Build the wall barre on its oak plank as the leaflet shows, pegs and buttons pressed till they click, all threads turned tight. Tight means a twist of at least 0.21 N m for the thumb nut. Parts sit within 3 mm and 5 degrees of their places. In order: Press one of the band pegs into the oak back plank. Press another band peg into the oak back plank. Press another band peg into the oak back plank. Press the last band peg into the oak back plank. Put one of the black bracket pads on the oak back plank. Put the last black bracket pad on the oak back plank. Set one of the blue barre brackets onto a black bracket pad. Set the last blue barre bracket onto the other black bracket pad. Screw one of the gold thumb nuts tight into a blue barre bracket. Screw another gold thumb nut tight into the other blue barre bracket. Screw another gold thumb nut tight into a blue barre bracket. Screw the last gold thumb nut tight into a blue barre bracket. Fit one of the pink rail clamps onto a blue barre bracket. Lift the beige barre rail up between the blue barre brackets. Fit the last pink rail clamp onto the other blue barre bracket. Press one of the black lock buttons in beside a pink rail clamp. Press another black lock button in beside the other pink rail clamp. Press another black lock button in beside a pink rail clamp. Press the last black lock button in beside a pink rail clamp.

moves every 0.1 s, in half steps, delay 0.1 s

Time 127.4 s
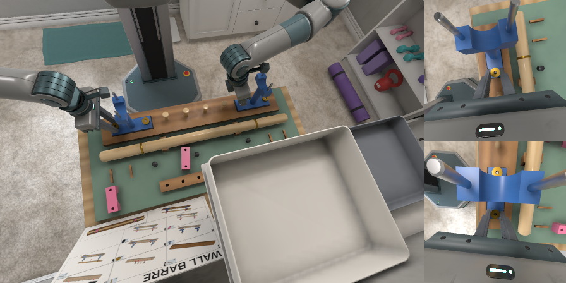C572 R429682319517598504515502401027e334612331 L552678351533594509525500403027e598601394

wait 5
L501500501
hold
hold
R500498503493458498509 L504504502
R500498503486416497500e504488496 L506506500
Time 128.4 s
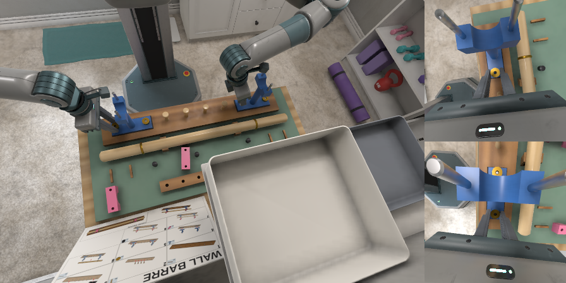C572 R429682319517599504516502401027e334612331 L552678351533594509525500403027e598602394

R500498503479378495500 L506506500
R500498503476364495500
R499498501475358494500 L501504501
R499498501475356494500e500488497 L501506501
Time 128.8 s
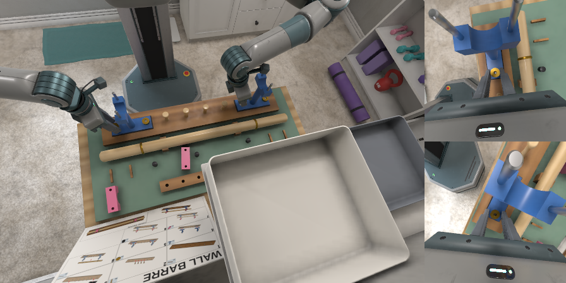C572 R429682319516599504568492428036e334610330 L553679351533594509525500403027e598602394

R499498501475356494500 L501510501
R501498501475356494500 L501514501
R501498501476356495500 L501516501
R501498501476354495500e506488495
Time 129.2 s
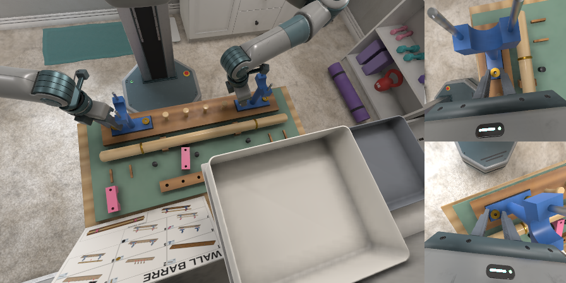C572 R429682319517598504599483496036e334609330 L553680351534594509525500403027e598602394

R500500500476354495500 L499514501
R500500500475354494500
R500500500475356494500e499490499
R500498500475356494500
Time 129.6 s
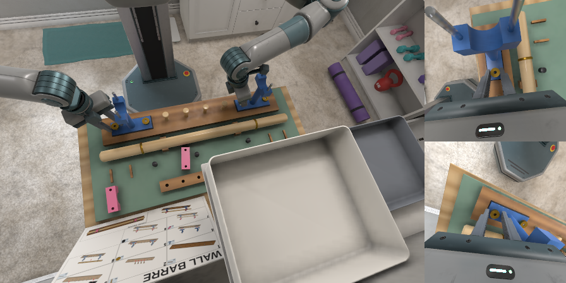C572 R429682319517599504572485568036e334607329 L553680351534594509525500403027e598602394

R500496500475356494500
R499498501476354495500e504488496
R499498501476354495500
R500498500476354495500
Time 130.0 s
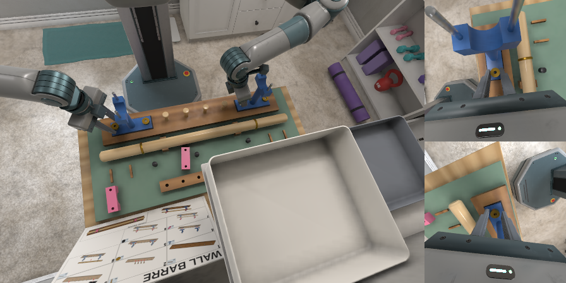C572 R429682319517599504504495600036e334605329 L553680351534594509525500403027e598602394

R500498500475356494500e503488497
R501498501475356494500
R501500501475356494500
R500498500476354495500
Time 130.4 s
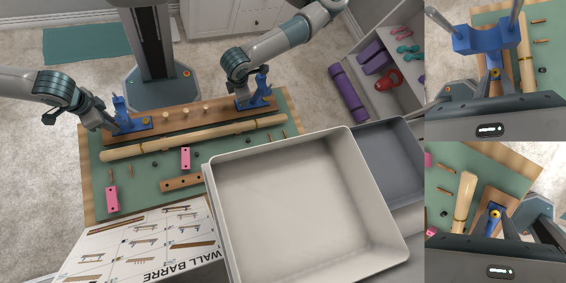C572 R429682319517598504434508575036e334604329 L553680351534594509525500403027e598602394

R500498500476354495500e506486495
R500498500476354495500
R499500501475356494500
R500500503475356494500
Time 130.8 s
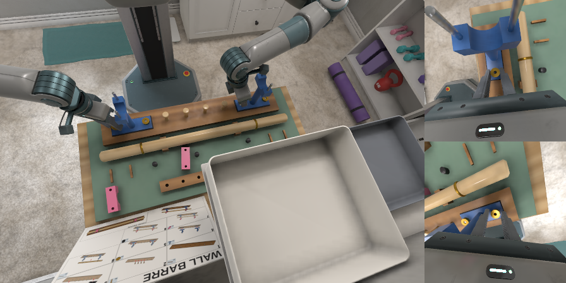C572 R429682319517599504402516506036e335602328 L553680351534594509525500403027e598602394

R499500501475356494500e501492499
R500498500476354495500
R500498500476354495500
R500498500476362495500e504486496
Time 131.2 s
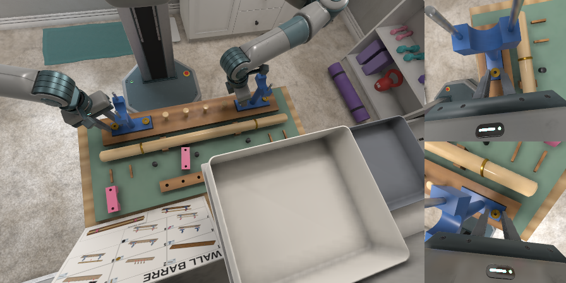C572 R429682319517598504426516435036e335601328 L553680351534593509525500403027e598602394

R499498501482398495500
R499498501489440497500
hold
hold
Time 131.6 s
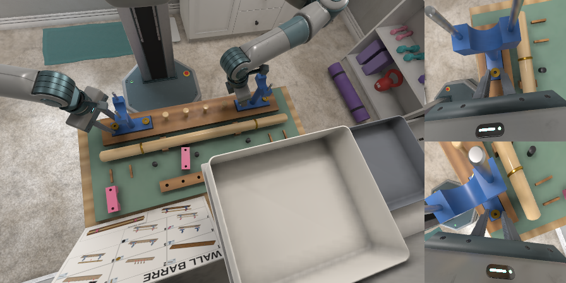C572 R429682319517598504469509405036e335599328 L553680351534594509525500403027e598602394

hold
hold
R500498503500500500489 L500502503
L500504503
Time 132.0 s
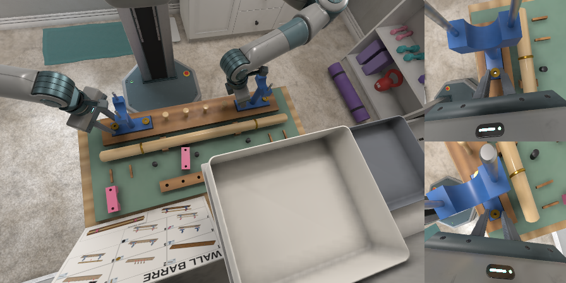C572 R429682319517598504471509405036e335599328 L553682351533594509525500403027e598603394

hold
R501500501501506501500
R501500501507542502500
R501500501514584503500
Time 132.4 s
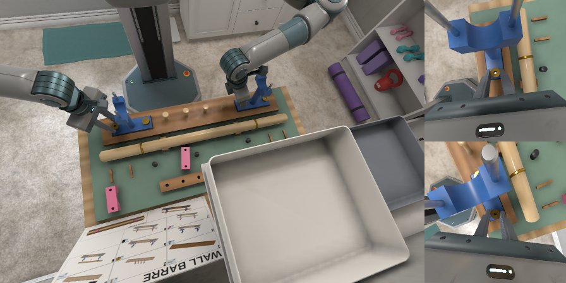C572 R429682319517598504470509405027e335599328 L553682351534594508525500403027e598603394

R501500501521618505500
R501500501524634505500
R500500503525642506500e500510500
R500500503525644506500
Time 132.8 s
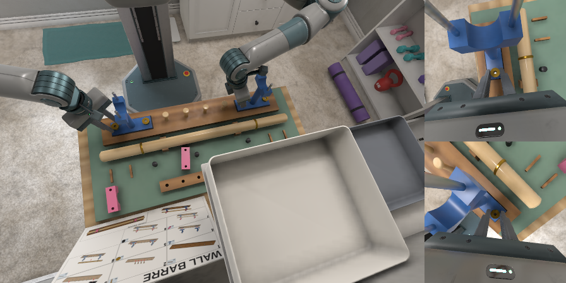C572 R429682319517599504423516439027e335601328 L553682351534594508525500403027e598603394

R500500503525644506500
R500500503524644505500e499506501
R500500503524646505500
R500500503524646505500
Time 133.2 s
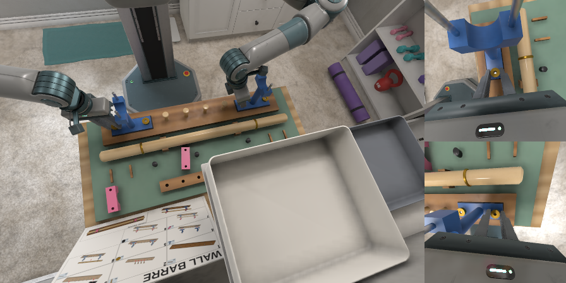C572 R429682319516599504402516511027e335602329 L553682351533594509525500403027e598603394

R501500501525646506500
R501500501525644506500
R501500501525644506500e504512499
R501500501524644505500
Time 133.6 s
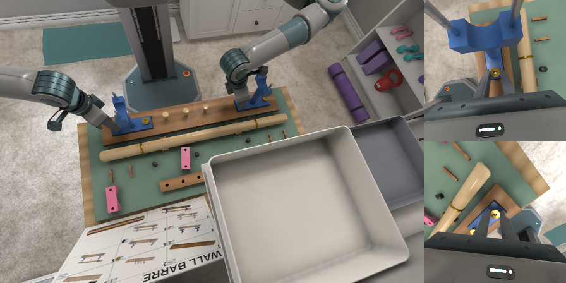C572 R429682319516599504437507578027e335604329 L553682351533594508525500403027e598603394

R500500503524646505500
R500500503524646505500e497510503
R500498503524646505500
R500498503525644506500
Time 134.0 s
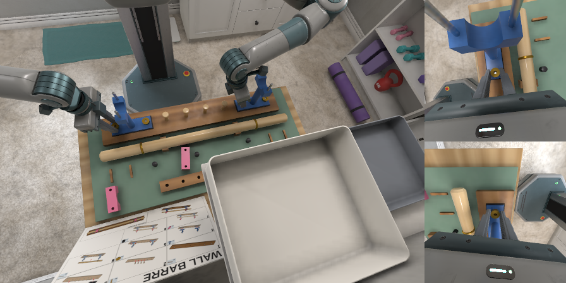C572 R429682319517599504509495599027e334606329 L553682351534594509525500403027e598603394

R501498501525644506500e504510499
R501498501527644505500
R501500501524644505500
R500500503524646505500e501510501
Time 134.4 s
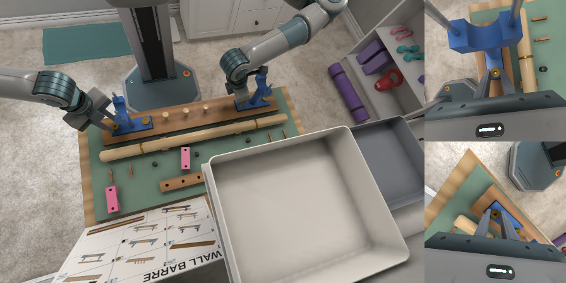C572 R429682319516599504575485564027e334607330 L553682351533594508525500403027e598603394

R500500503524646505500
R500500503525646506500
R500500503527644505500
R500500503527644505500e501512501
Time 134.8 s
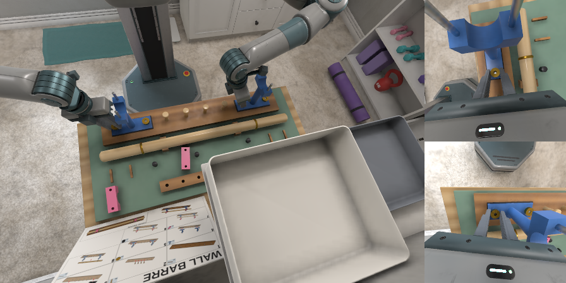C572 R429682319517599504598484492027e334609330 L553682351534594508525500403027e598603394

R501500501525644506500
R501500501525644506500
R501500501525644506500
R501500501522638506500e503510500 L501504501
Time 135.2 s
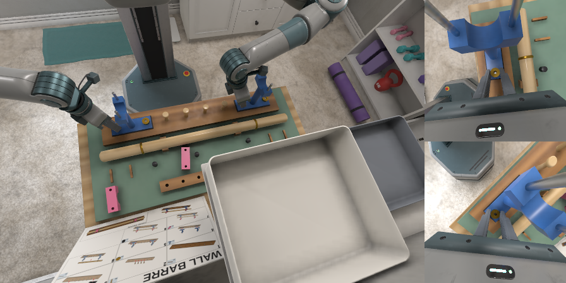C572 R429682319517598505566492425027e334611330 L553682351534594508525500403027e598603394

R500500503518604505500
hold
hold
hold
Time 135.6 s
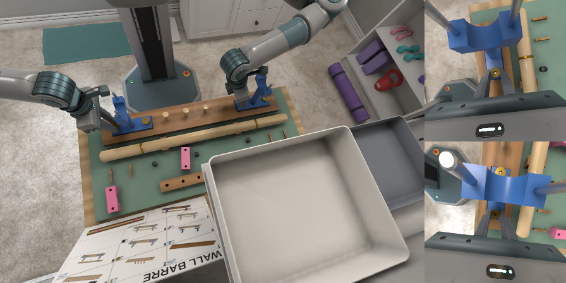C572 R429683319517598504519501402027e334612331 L553682351533594509525500403027e598603394

hold
hold
R500498503493458498509 L501504501500500500510
R500498503486416497500 L501504501499500501509
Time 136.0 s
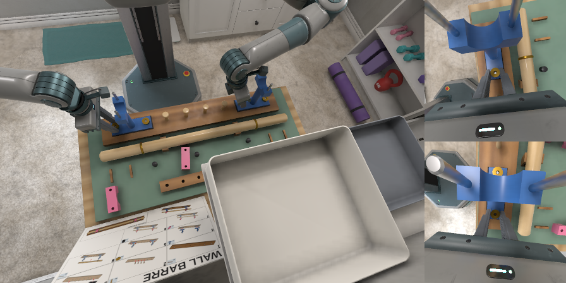C572 R429683319517598504517502401031e334612331 L553682351533594509525500403027e598603394

R501498501479378495500 L501504501498500510500
R501498501476364495500e503486494 L499498501494500520500
R501498501475358494500 L496496501492500527500
R500498503475356494500 L497496503489494529500
